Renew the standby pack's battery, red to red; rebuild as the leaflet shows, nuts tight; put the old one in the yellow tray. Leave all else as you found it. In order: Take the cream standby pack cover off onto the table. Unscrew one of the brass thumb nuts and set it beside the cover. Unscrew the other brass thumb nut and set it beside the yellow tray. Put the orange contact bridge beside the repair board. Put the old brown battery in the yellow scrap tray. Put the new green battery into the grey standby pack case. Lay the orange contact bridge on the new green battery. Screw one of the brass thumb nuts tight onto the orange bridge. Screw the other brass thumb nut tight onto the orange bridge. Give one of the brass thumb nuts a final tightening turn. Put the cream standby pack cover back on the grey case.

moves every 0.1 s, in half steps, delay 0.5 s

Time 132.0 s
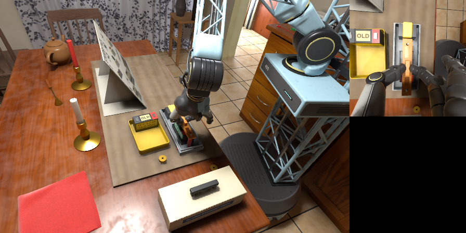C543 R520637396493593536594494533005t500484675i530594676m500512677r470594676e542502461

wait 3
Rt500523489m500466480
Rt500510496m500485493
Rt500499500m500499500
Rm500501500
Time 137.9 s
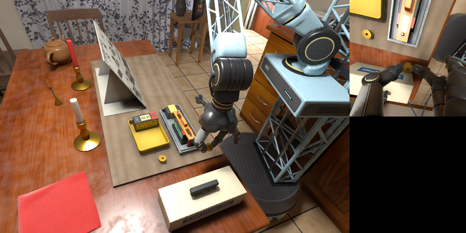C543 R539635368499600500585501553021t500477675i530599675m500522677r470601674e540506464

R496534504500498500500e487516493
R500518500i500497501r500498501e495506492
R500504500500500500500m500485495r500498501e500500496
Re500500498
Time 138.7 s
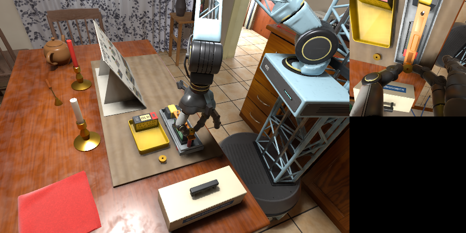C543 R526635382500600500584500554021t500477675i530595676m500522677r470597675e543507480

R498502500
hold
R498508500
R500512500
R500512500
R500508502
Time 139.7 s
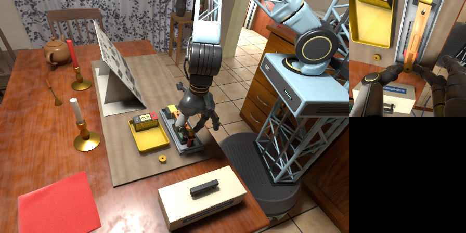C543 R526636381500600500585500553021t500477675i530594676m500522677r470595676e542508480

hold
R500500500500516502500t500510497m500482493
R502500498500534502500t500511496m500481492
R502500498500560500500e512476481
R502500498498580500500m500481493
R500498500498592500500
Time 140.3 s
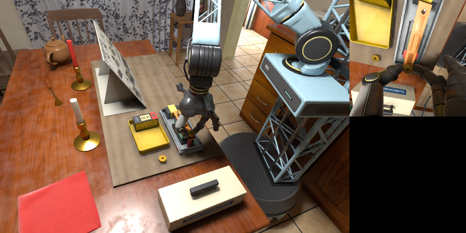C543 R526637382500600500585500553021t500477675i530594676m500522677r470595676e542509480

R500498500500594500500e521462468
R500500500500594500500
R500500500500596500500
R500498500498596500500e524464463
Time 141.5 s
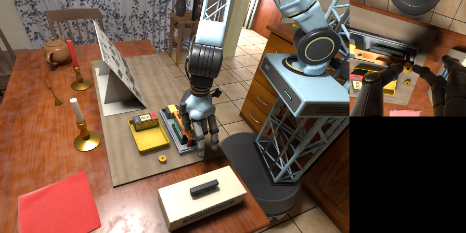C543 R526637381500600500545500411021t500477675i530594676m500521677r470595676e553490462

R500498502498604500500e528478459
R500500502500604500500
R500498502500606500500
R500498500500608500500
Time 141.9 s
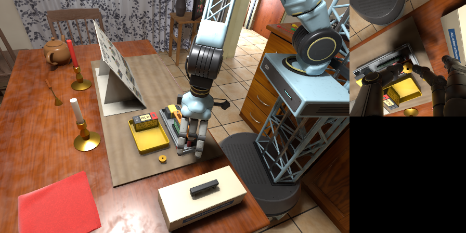C543 R526637381500600500476500403021t500477675i530594676m500521677r470595676e558483453

R500498502500610500500
R500500502500610500500e526488459
R502498502500608500500
R502498502498596500500
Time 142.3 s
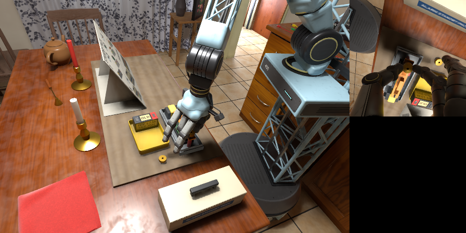C543 R526637381500600500417500445021t500477675i530594676m500521677r470595676e564478444

R502498500500570500500
R502498500500534500500t500506498m500490496
R500498500500496500500t500501500m500499500
R502496502500458500500t500499500m500501500
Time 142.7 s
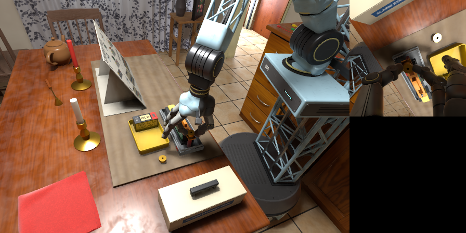C543 R526637381500600500402500520021t500477675i530594676m500521677r470595676e570475434

R500496502500422500500
R500496500500398500500t500499500e477508545
R500498500500390500500t500499500m500500499
R500500500502390500500t500498500m500501500
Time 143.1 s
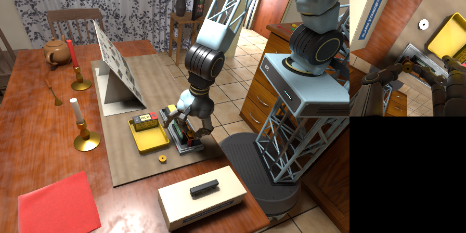C543 R526637381500600500418500557021t500477675i530594676m500521677r470595676e574474428

R500500500502392500500e469518550
R500500500500392500500m500501500
R500500502500394500500t500499500i500511494r500511494
R500500500500394500500t500499500i500517491m500501500r500517491
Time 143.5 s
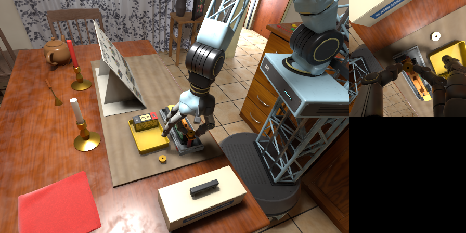C543 R526636381500600500400500505025t500475675i530594676m500523678r470595676e571474434

R500500500500396500500t500499500i500517491m500501500r500519489
R498500500500396500500t500499500i500515490r500517488e467530552
R500500500502398500500t500499500i500514490r500513490
R500500500502400500500i500511491
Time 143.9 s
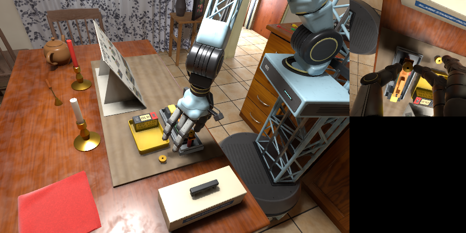C543 R526636382500600500425500433028t500473675i530594676m500525678r470595676e565478443

R500500500500402500500i500507494r500505496e471534547
R500500500500402500500i500502498r500503498
R500502500500402500500i500505496
R500502500502402500500e470540541
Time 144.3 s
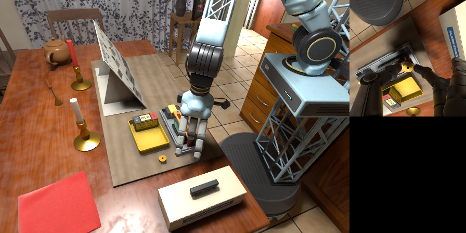C543 R526636381499600500490500400030t500473676i530614665m500525678r470617663e559482453

R500500500502404500500i500504497
R500502500500406500500i500501499r500502498
R500502500500406500500e474542537
R500504500502406500500t500502500m500498500r500502498
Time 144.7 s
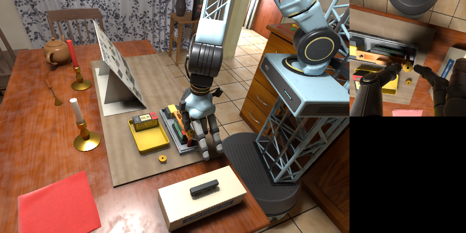C543 R526636382500600500557500418030t500472676i530621661m500526678r470625657e553489463

R498502500500408500500t500504500m500496500e475544533
R502502498500410500500
R500500502500426500500t500504500m500496500
R500500500500446502500t500504500m500501500e490524515
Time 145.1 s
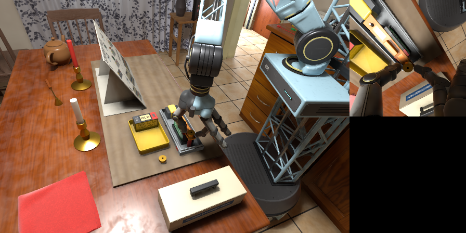C543 R526636381500600500596500473030t500472676i530624657m500526678r470623659e548497471

R500500498500482500500t500503499i500501499m500495498r500502498
R500500500500518500500t500507497i500498502m500486495r500498501
R500500502500554500500t500512495i500494505m500479492r500494505
R502500500500576500500i500491507r500492506e517466476
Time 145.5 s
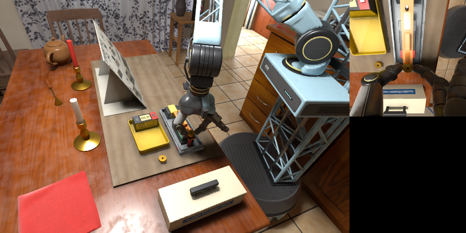C543 R526637381500600500593500537025t500475676i530623659m500523678r470622659e543506478

R500498500500590500500t500512496i500491507r500494505
R500498500500594500500i500494505r500496503e521462470
R500498500500596500500i500497502m500481493r500498501
R500498500498596500500r500498501
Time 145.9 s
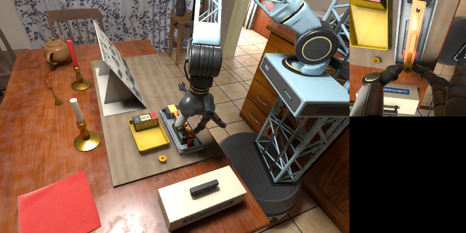C543 R526637381500600500591500542022t500477675i530621660m500522677r470619662e542508479

R500498500498594500500i500498501
R500498500500596500500i500497502r500496502e524464463
R500498500500598500500i500497502r500495503
R500498500500598500500i500496502r500494503
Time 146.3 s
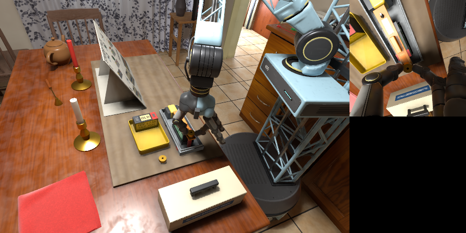C543 R526637381500600500598500480020t500477675i530610669m500521677r470610669e546500473

R500498500498598500500i500499501r500495503
R500498500498600500500i500499500r500496502e526470459
R500498500500602500500i500499501r500496502
R500498500500602500500i500501499
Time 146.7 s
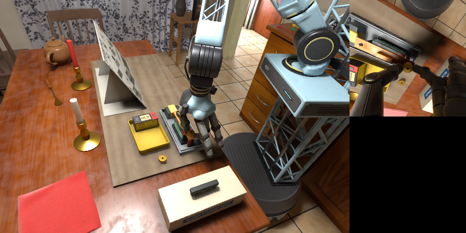C543 R526637381500600500563500422020t500477675i530607671m500521677r470606671e551492466

R500498500500604500500
R500498500498604500500r500497501
R500498500498604500500e528478459
R500498500500606500500
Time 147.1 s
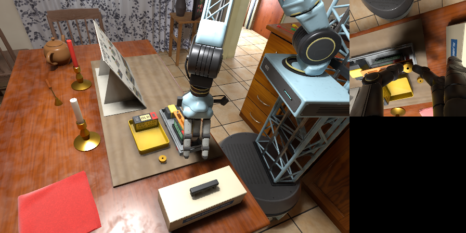C543 R526637381500600500498500400020t500477675i530604673m500521677r470601674e557485457

R500498500500608500500r500498501
R500498500500608500500
R502498502498608500500
R500498502500610500500e526486461
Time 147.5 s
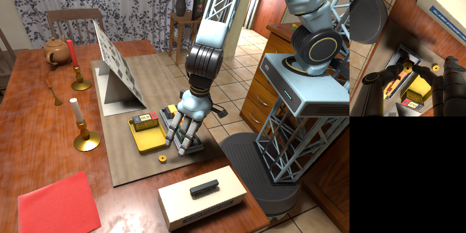C543 R526637381500600500431500428020t500477675i530603674m500521677r470597676e563480447

R502498502500602500500
R500498500500576500500
R502498500500546500500
R500498500500522500500
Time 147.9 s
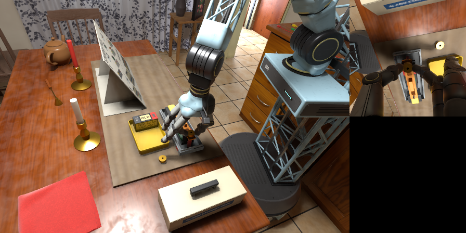C543 R526637381500600500400500496020t500477675i530602674m500521677r470595676e568476437

hold
hold
R502498502500482500500t500511496i500506496m500483494
R502498502500464500500t500505499i500502499m500492498
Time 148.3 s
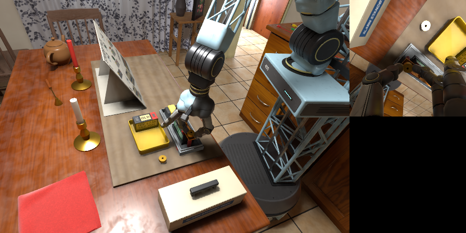C543 R526637381500600500417500556021t500477675i530602674m500521677r470594677e573474430

R500496502500434500500t500499500i500501500m500499500
R500496500500408500500m500500499
R500496500500392500500m500500499e473512549
R500498500500390500500t500499499i500499501m500500499
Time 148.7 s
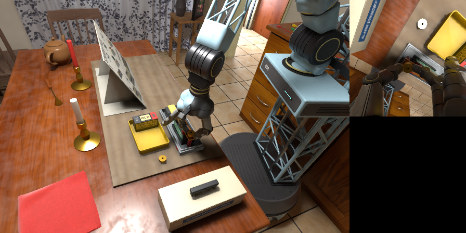C543 R526637381500600500420500560020t500477675i530602674m500521677r470594677e574473429

R500500502502390500500t500498500i500503498m500501500r500506497
R500500500500392500500t500497500m500502500e471520549
R500500500500392500500i500504498m500502500
R500500502500394500500i500504498r500505498
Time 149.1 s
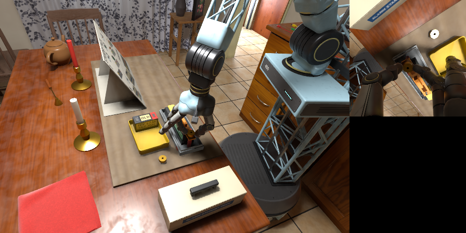C543 R526636381500600500401500513024t500475676i530603673m500523678r470594677e571474433

R500500500502396500500i500511492r500514492e467526548
R500502500502398500500t500499500i500513490m500501500r500516490
R498502500500398500500r500517488
R500500500500398500500r500511491
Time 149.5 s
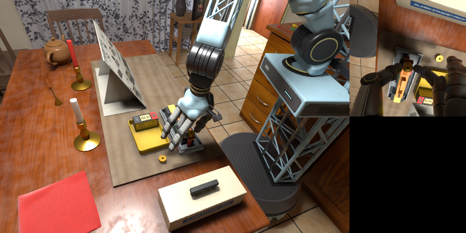C543 R526636381500600500420500439027t500474675i530605672m500524678r470599674e566477443

R500500500500400500500r500508493e469534550
R500500502502402500500i500505496
R500500500502402500500i500505496r500503497
R500500498500402500500i500505496e473540543
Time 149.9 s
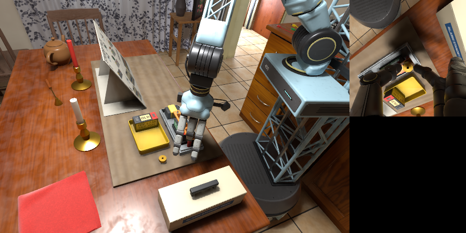C543 R526636382500600500482500402030t500472676i530613667m500526678r470613666e559482453

R500502500500404500500i500505495r500501499
R498502502500406500500i500504496
R502502500502406500500i500504496e474542537
R502502498502404500500t500501500
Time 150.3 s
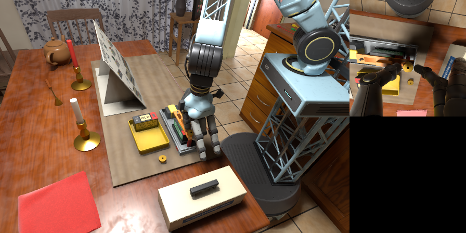C543 R526636382500600500551500414031t500472676i530618663m500526678r470623658e553489462

R498504500500406500500t500504500i500505496m500496500
R500500498500408500500e477540531
R500500500500418500500t500504500
R500500500500438500500t500504500m500496500
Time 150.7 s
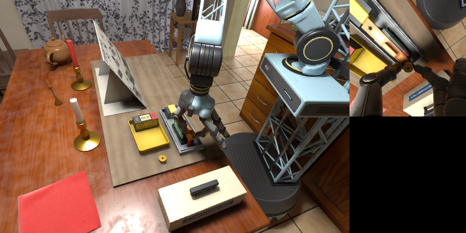C543 R526636381500600500594500466031t500472676i530620661m500526678r470624657e548496470

R502502500500468500500t500501500m500497499
R500500500500504500500t500506498i500497503m500489496r500496504
R500500502500540500500t500511496i500493506m500482493r500493506e507486489
R500500500500568500500t500513495i500493506m500481493r500493506
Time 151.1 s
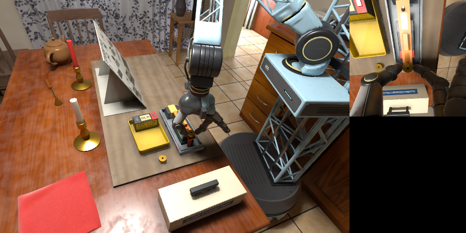C543 R526637381500600500595500532025t500475676i530624658m500523678r470624657e543505477

R500500500500586500500i500492506m500481493r500492506e517466474
R500498500500594500500i500492506r500492506
R500498500500594500500i500492506r500492506
R500498500500594500500i500492505r500492505e522460465
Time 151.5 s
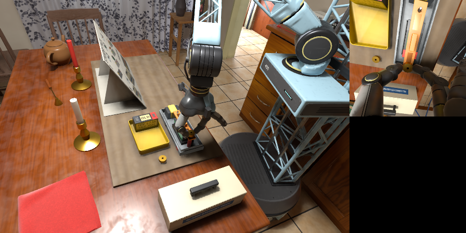C543 R526637381500600500589500545023t500476676i530623658m500522677r470623658e542508479

R500500500500596500500i500492505r500492505
R500500502498596500500i500493504r500492505
R500498500500596500500i500492504r500492505e526462463
R500498500500598500500r500493504
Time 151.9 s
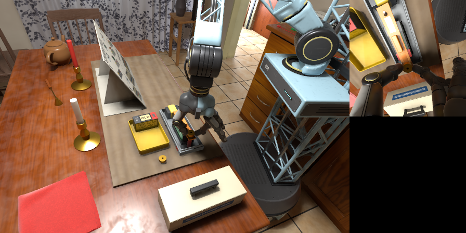C543 R526637381500600500599500486021t500477675i530614666m500521677r470613666e545502474

R500500500500600500500i500494503
R502498500500600500500t500512496i500494503e530466459
R500498500500600500500
R500498500498602500500
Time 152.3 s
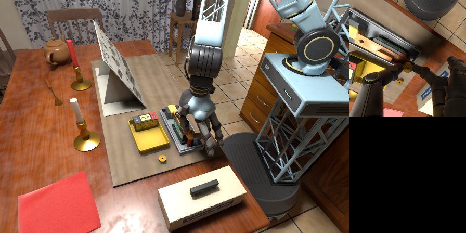C543 R526637381500600500569500427021t500477675i530605672m500521677r470604672e550494467

R502498500500602500500e529470455
R500500500500604500500
R500500500500604500500
R502498500500606500500e529476455
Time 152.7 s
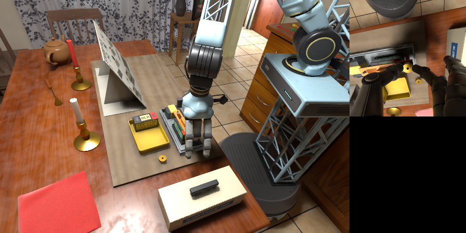C543 R526637381500600500505500400021t500477675i530597675m500521677r470599675e555486458

R500498500500608500500
R500500500500608500500
R502498500500608502500e527482457
R502498500500608500500
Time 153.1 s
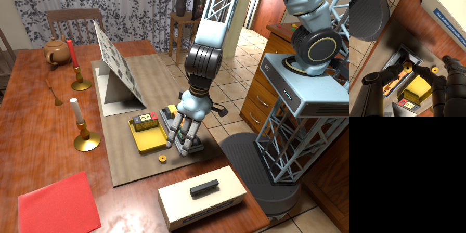C543 R526637381500600500436500423021t500477675i530595676m500521677r470598675e561481449

R500500502498608500500
R500500500500586500500
R502498500500558500500t500510496m500484494r500499500
R500498500500518500500t500504499m500493498
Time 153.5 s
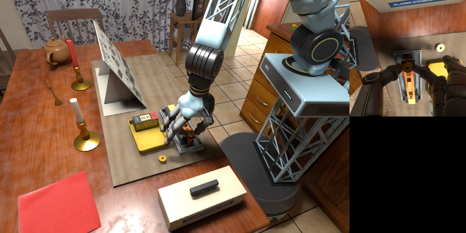C543 R526637381500600500401500488021t500477675i530595676m500521677r470598675e567476439

R500498500500482500500t500499500m500500501r500501500
R500498500500442500500m500501500r500501500
R500498502500412500500t500499500
R500498502500394500500t500499500m500500499e477512547
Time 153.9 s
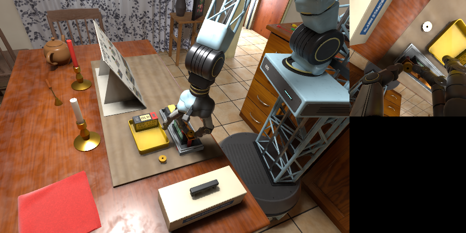C543 R526637381500600500415500553021t500477675i530595676m500521677r470598675e572474431

R500498500500390500500t500498500m500501500
R500500500500390500500m500501500e469518550
R500500500500392500500
R500500502502392500500
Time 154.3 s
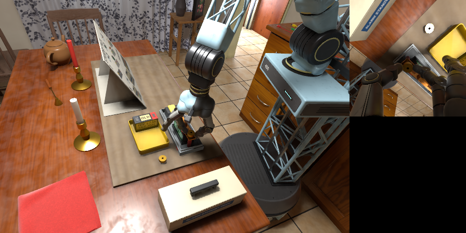C543 R526637381500600500406500535024t500475675i530595676m500523678r470599675e572474431

R500500500500394500500t500499500i500512494m500501500r500511494e469524550
R500500500500396500500i500519490r500518488
R498500502500398500500t500498500i500519489m500502500r500518488
R500500500502396500500i500514490r500514489e469532550
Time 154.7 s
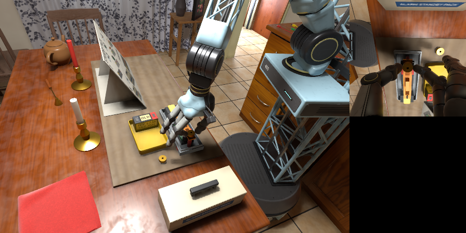C543 R526636381500600500409500459027t500474676i530595676m500524678r470599675e567477440

R500500498500398500500i500508493r500510492
R500502500500400500500i500505496r500507494
R500500500500402500500e471534543
R502500500502402500500
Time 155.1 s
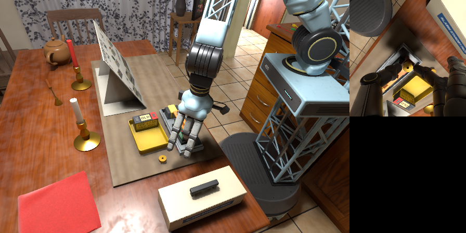C543 R526636382500600500461500408029t500473676i530609669m500525678r470611668e561481450

R498502502502402500500i500505496e471540543
R500502500500404500500i500505495
R500500500500404500500
R500500500500406500500i500504496e476540537
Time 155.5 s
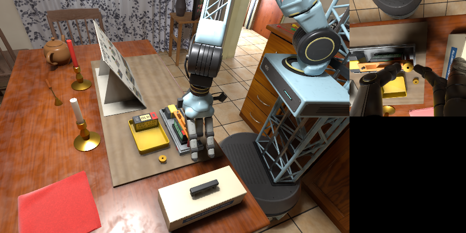C543 R526636381500600500532500405031t500472676i530617664m500526678r470623658e555487460

R500504498500406500500i500504496
R500504500500406500500t500504500m500496500e475544533
R500502500500406500500m500495500
R500500500502414502500t500504500e481538526
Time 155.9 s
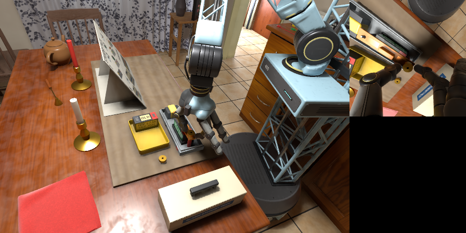C543 R526636381500600500585500448032t500471676i530621660m500526678r470624657e549495469

R500500500500434502500t500504500m500495500
R502500498500458500500t500504500m500500499
R500500502500480500500t500503499i500504496m500494498r500499501
Rt500508497i500501499m500486495r500494505
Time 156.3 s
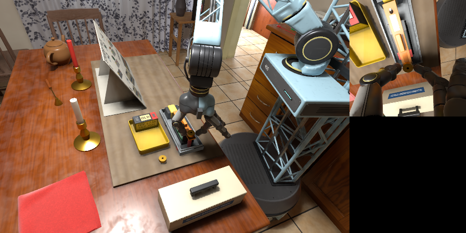C543 R526637381500600500599500513029t500473676i530620661m500525678r470624657e544504476

Rt500512495i500497503m500479492r500493506
Ri500494505r500492506
Rt500513496i500493505m500480493r500492506
R500500500500512500500i500493505r500492506
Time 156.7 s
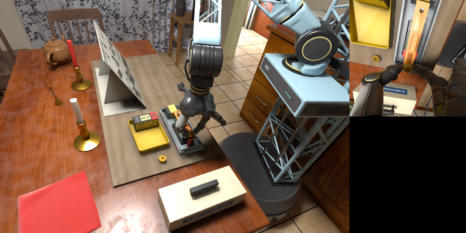C543 R526637381500600500585500552024t500476676i530620661m500523678r470624657e541510480

R500500500500526500500r500492505
R500500500500550500500i500495503r500492505
R500500500500574500500t500512495i500495503r500492505e514470478
R500500500500588500500i500495503r500492505
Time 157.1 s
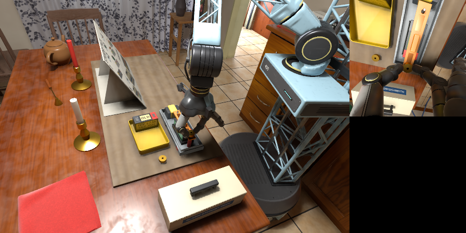C543 R526637382500600500585500553020t500477675i530615665m500521677r470616664e541510481

R500500500500594500500i500495503r500492504
R500498500498596500500e523460467
R500498500498596500500
R500500500500594500500i500497501r500496502
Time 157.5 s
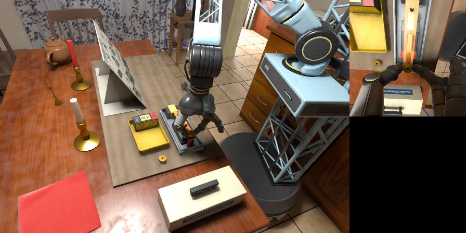C543 R526637382500600500595500531020t500477676i530608670m500521678r470607670e542507479

R500500500500596500500e522464461
R500500500500598500500
R500498500498598500500i500496502
R500498500500598500500
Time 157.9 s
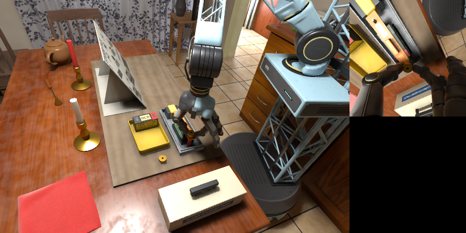C543 R526637381500600500594500465020t500477675i530603673m500521678r470598675e546500472

R500498500500600500500e528468459
R500500500500602500500
R500500500500602500500
R500498500500604500500
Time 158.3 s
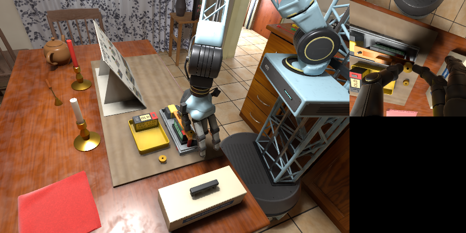C543 R526637381500600500550500414020t500477675i530600674m500521678r470595676e551492465

R500498502500604500500e529474457
R500500502500604500500
R500500502500606500500
R500498500500608500500
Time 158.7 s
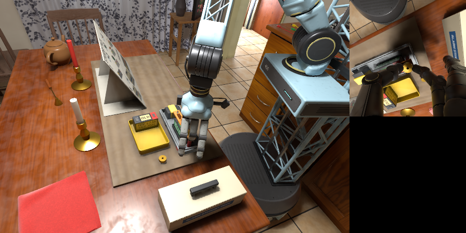C543 R526637381500600500481500402020t500477675i530597676m500521678r470595677e557485456

R502500500500608500500
R500500502500608500500e525484457
R502500502500610500500
R502498502500604500500
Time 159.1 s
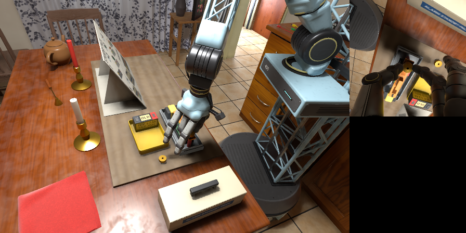C543 R526637381500600500420500440020t500477675i530597676m500521678r470595677e563480446

R502498500500578500500
R502500500500546500500t500509497i500499500m500486495
R502500502500506500500t500502500m500496499
R502498502500470500500t500499500i500501500m500501500e492502517
